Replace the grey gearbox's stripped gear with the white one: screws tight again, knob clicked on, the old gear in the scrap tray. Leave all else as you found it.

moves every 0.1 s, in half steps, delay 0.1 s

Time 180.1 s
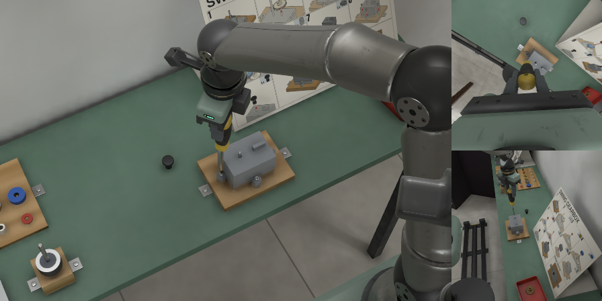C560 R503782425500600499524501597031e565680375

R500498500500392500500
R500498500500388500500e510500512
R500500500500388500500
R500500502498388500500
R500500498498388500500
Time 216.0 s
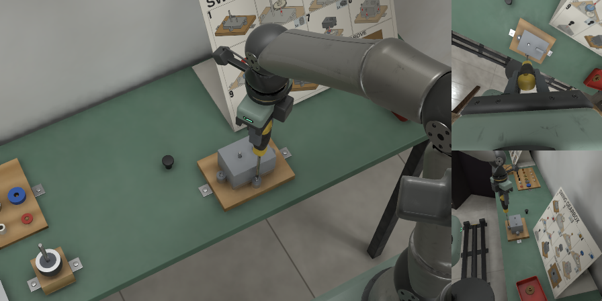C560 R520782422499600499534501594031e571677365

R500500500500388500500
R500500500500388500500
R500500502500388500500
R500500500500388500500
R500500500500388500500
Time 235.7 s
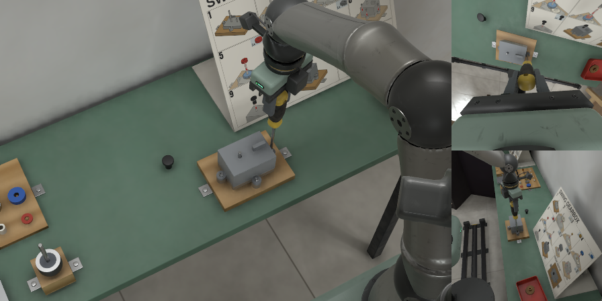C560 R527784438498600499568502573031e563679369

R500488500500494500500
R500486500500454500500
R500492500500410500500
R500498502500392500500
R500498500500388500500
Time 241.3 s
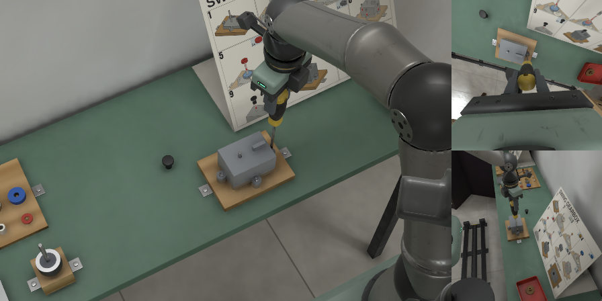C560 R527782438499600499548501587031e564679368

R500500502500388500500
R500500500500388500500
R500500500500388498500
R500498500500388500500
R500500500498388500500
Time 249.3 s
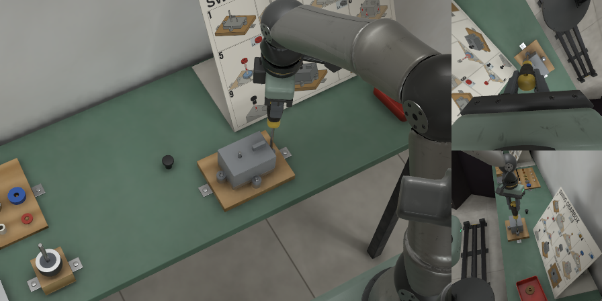C560 R527784438501600502472502404031e566679371

R500508500500614500500
R500508500500614500500
R500508500500616502500
R500508500500616502500
R498508500500614500500
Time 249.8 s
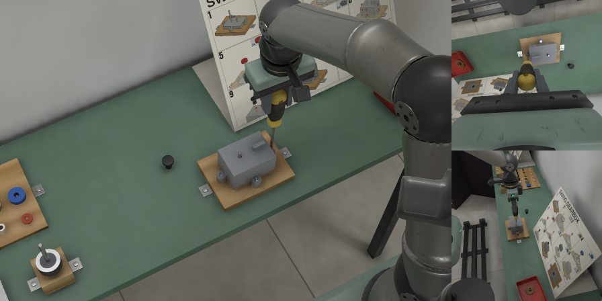C560 R528784438502600500402502479031e564679371

R498508500502614500500
R500508500502614500500
R500508500500614502500
R500508500500616502500e485504494
R498508500502616500500
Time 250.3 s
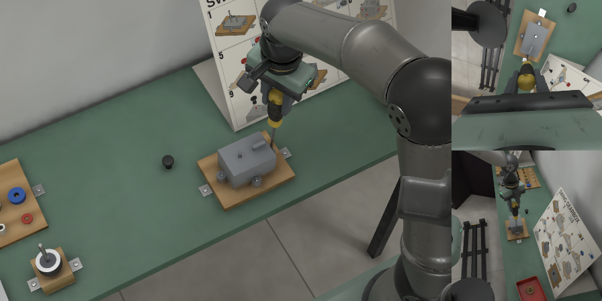C560 R528784438501600498434502575031e561679370

R498508500502614500500
R500508500500614500500
R500508500500614500500
R498508500502614500500
R500508500502608500500
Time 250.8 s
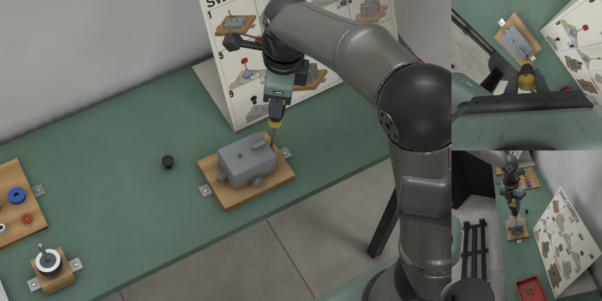C560 R527784438499600498534502594031e559680368

R500508500500566500500
R500508500500524500500
hold
hold
R500496500500502500490
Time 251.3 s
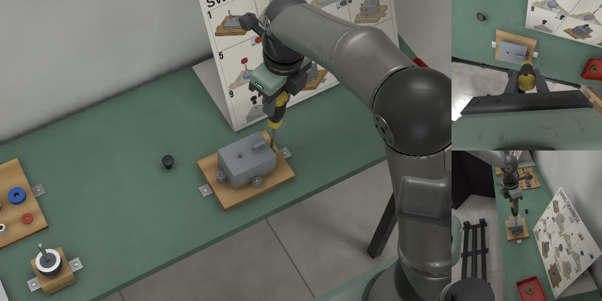C560 R527784438499600499568502573031e558680367

R500488500500494500500
R500486500500452500500
R500492500500406500500
R500498500500386500500
R500498500500382500500
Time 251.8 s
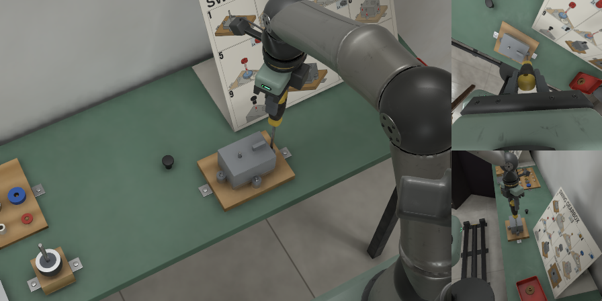C560 R527782438500600498527502596031e561679368

R500500500500382500500
R500500500500384500500
R500500500500384500500
R500500500498384500500
R500500500498382500500
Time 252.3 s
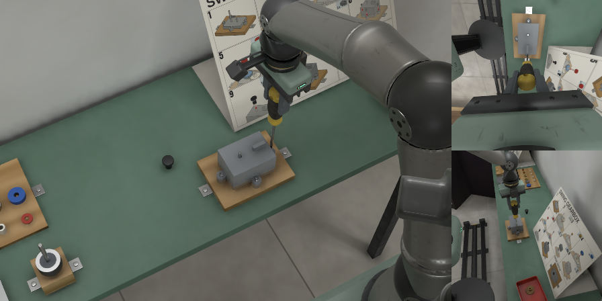C560 R527782438501600499425502567031e563679369

R500500502500382500500
R500500500500382500500
R500500500500382500500
R500500500500384500500
R500502500500392500500
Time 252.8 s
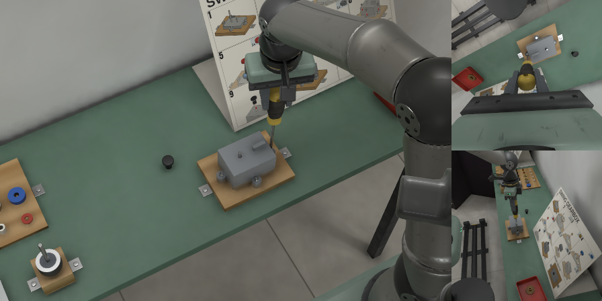C560 R527783438502600500408502461031e566679370

R500512500500432500500
R502520500500484500500
R500514500500544500500e486502500
R500508500500590500500e483502497
R500508500500610500500
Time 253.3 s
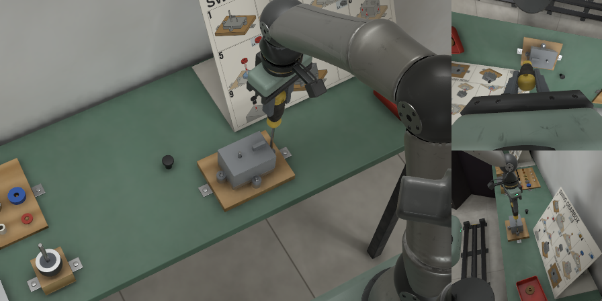C560 R527785438502600501416502446031e564679370

R500508500500614500500
R500508500500614500500
R500508498500614500500
R500508498502614500500
R500508500500616500500
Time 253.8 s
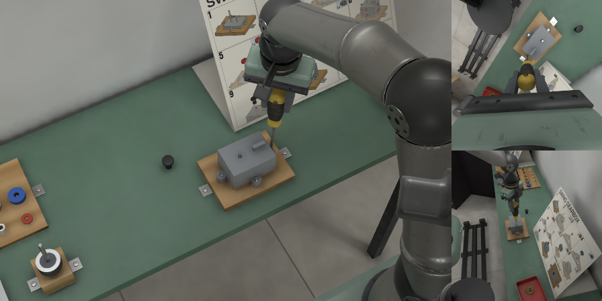C560 R527785438502600499412502547031e562679370

R500508500500616500500
R500508500500614500500
R500508500500614500500
R498508500500616500500
R498508498500618500500e482504489
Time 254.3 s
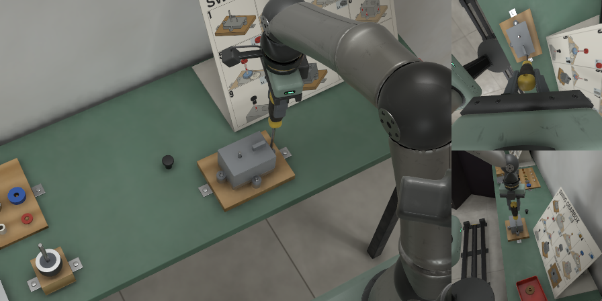C560 R527785438500600498499502600031e559680369

R500508500502608500500
R500508500500570500500
R500508500
hold
hold
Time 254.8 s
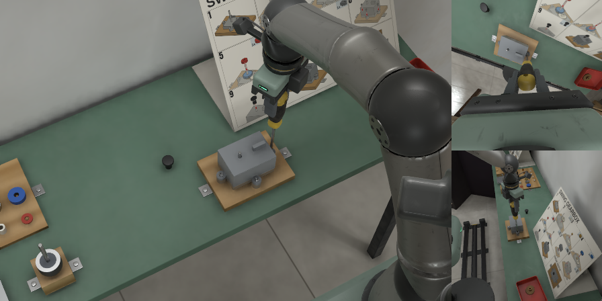C560 R527785438499600498556502583031e557680367

R500494500500502500500
R500482500500500500500
R500468500
R500458500500500500500
R500462500
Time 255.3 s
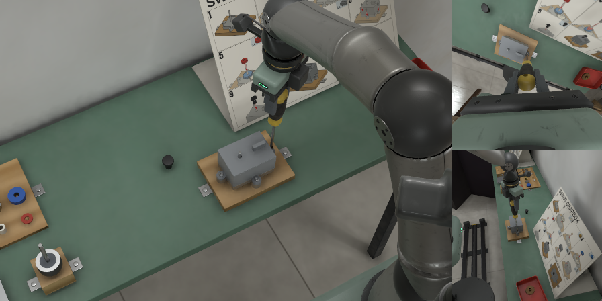C560 R527780438499600499556502583031e560679366

R498458498500496500500
R487450496500480498500
R472450492499458494500
R455468487498432490500
R444488483498412486500
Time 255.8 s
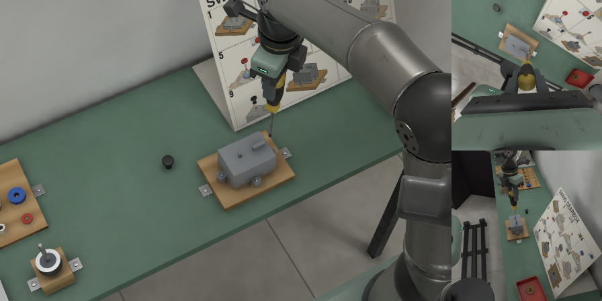C560 R523768437503600499536500593031e562678364

R440500482493406485500
R438502482491404485500
R439502484488404486500
R439502484486404486500
R439508484481406485500
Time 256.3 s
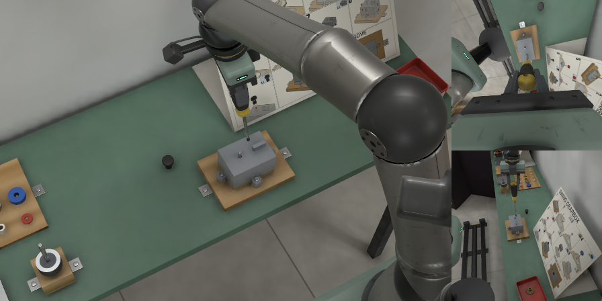C560 R506768432518598500449510585031e550682366

R440512484479406485500
R439520486477406484500
R439526486475408484500
R437536486471408485500e436540519
R437540486467408483500
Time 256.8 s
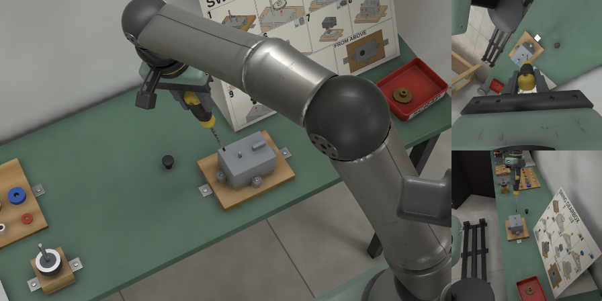C560 R489773428532595501406532510031e534691371

R436544482465410484500
R439548484463412484500
R439548486461412484500
R437550484459414483500
R437552484454416481500
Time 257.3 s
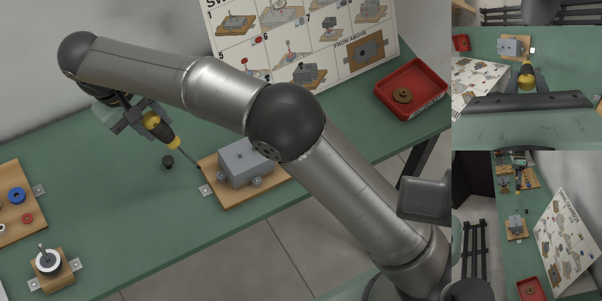C560 R472785423546589502441533426031e517707379

R439552484452418482500
R447546485457428485500
R457540487464442488500
R475536494479466493500
R489532498492488499500
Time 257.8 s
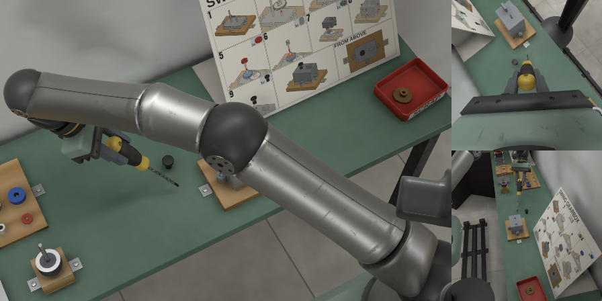C560 R458798419557582503504501400031e505728385

R489524498497494507500
R479522495498494511500
R466530493495492517500
R462536490493490521500
R460542490492490526500
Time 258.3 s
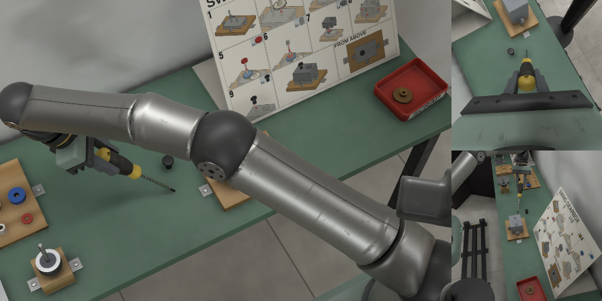C560 R452805418551586503511497401032e503731385

R460548488488490526500
R463552486486492527500
R467556483486492527500
R471558483484494527500
R475558484484498525500
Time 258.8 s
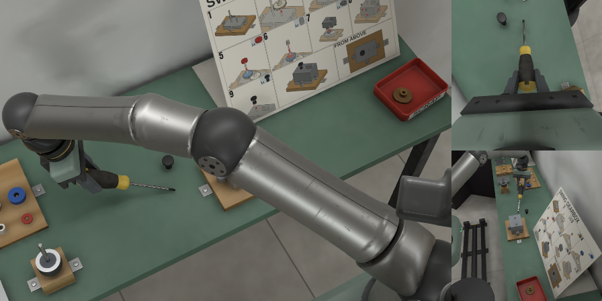C560 R442818414532595497521489403032e504732389

R481556485484500523500
R488548488487500520500
R492540489489502518500
R497532492490502514500
R497520494
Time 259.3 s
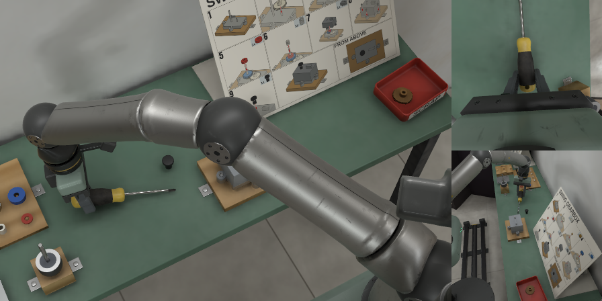C560 R439831411516598485524481405032e506734394

hold
hold
hold
R500502500499500504511
hold
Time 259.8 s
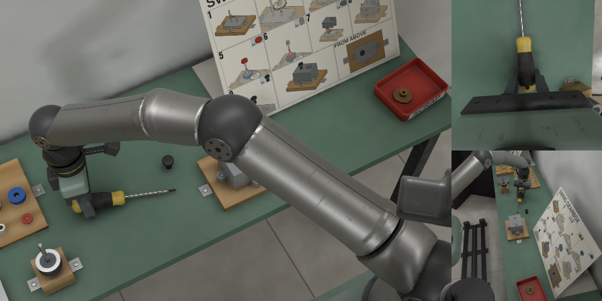C560 R439833410515597483524480405041e506734394

hold
R498502502
R498494502
R498482502
R500466500
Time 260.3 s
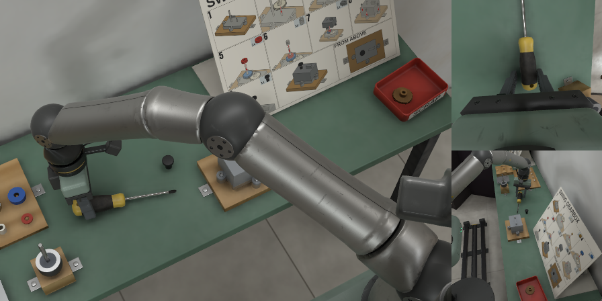C560 R439831410513598483524480405042e507732395

R500456498
R507452503504516497500
R518450511507542495500
R532462519511564492500
R539486526515582491500
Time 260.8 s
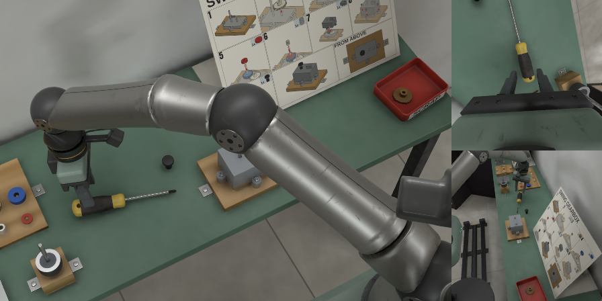C560 R442819413512598485496485401042e512722392

R541502528517590491500
R543506527515592491500
R543506527513594492497
R543504527513596494500
R543504527513594494500
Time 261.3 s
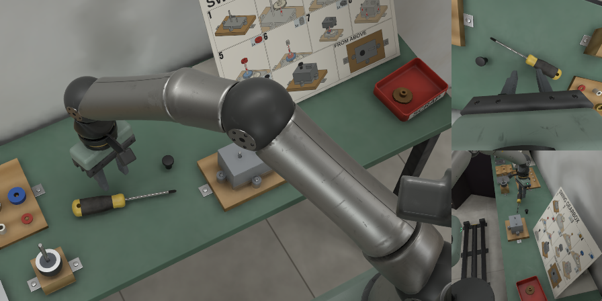C560 R454820420508599490419500441039e516713387

R543504525512594496500
R541506528512594496500e502482473
R543506527510594496500e500486474
R543506525510594498500
R543504527510594500500
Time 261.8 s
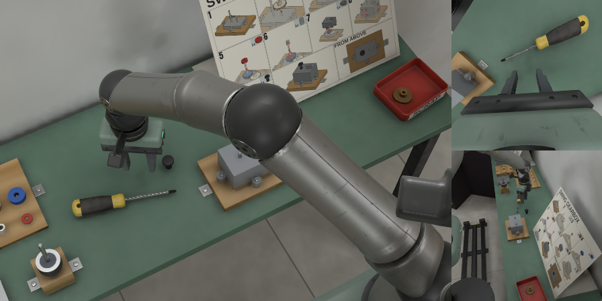C560 R466822428504600495404505527039e517709381

R541504526508592501500
R541506526506590501500
R534508523506574501500
R523510516504552501500
R513510508502530502500
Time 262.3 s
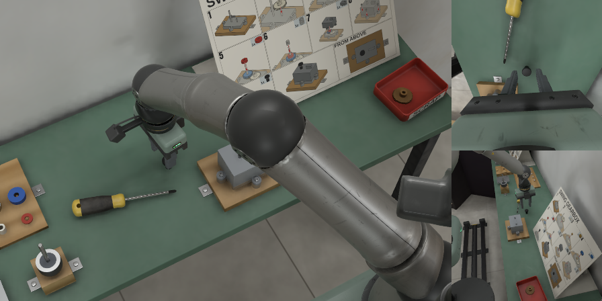C560 R475823434500600500447501585039e517707378

hold
R500500500500502500500
R498500500
hold
hold
R500516500
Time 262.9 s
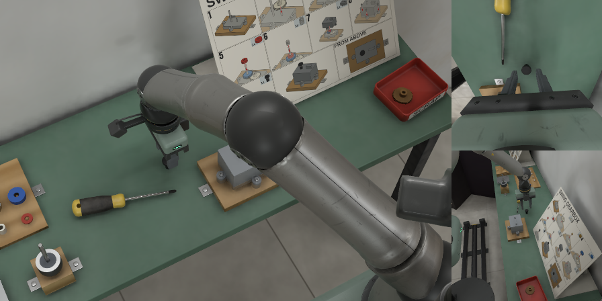C560 R476824434500600500452500588039e516707378

R500532500
R500536500
R500530498
R500516498
R498506500
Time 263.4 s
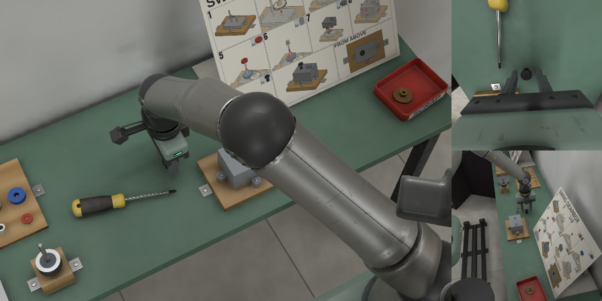C560 R476831434500600500452500588039e514711380

hold
R500500500500500500461
hold
hold
hold
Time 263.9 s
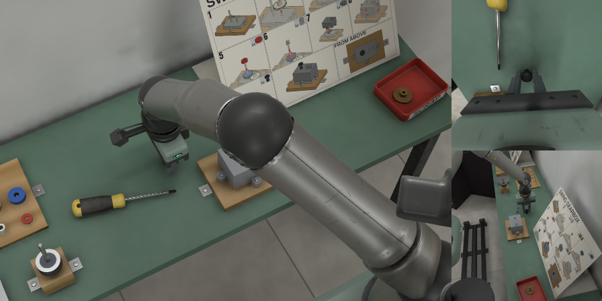C560 R476832434500600500452500588022e514711380

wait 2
R510476498
R522450496
R544438495
R563436491
R573434490
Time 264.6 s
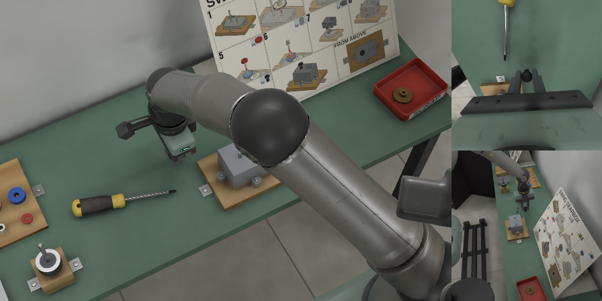C560 R483821433500600500452500588022e523701376

R575434490
R582444491
R585454490
R578470491
R565486491
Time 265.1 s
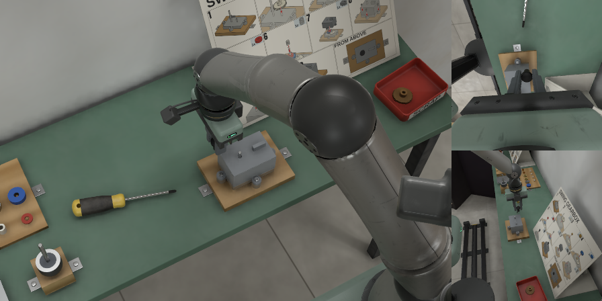C560 R505806430499600500452500588022e541687371

R537506494
R514518498
R502516502
hold
hold
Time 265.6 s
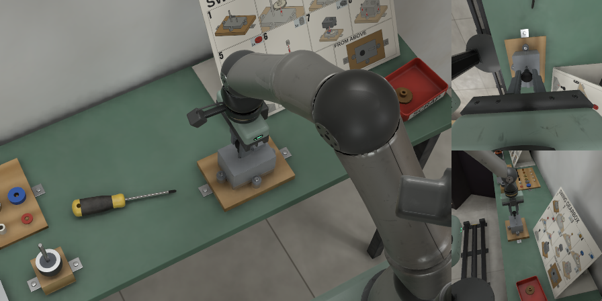C560 R512807430500600500452500588022e542687371

hold
hold
R498502498
R496506499
R498512498
R500516500
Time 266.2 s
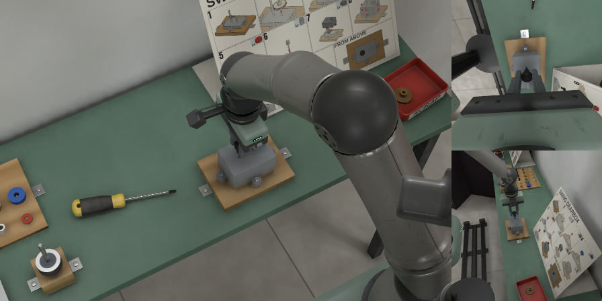C560 R511809429500600500452500588022e541687372

R500512500
hold
hold
R500512500
R502524500
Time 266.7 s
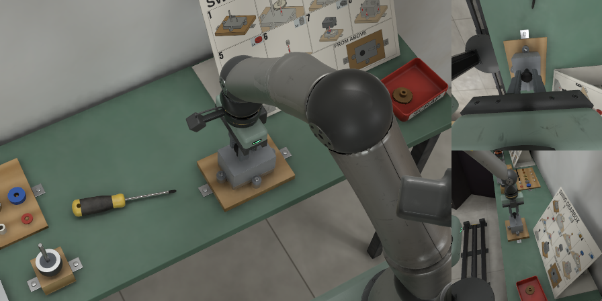C560 R511811429500600500452500588022e540688373

R500526502
R500522500
R500524500
hold
hold
R500508500
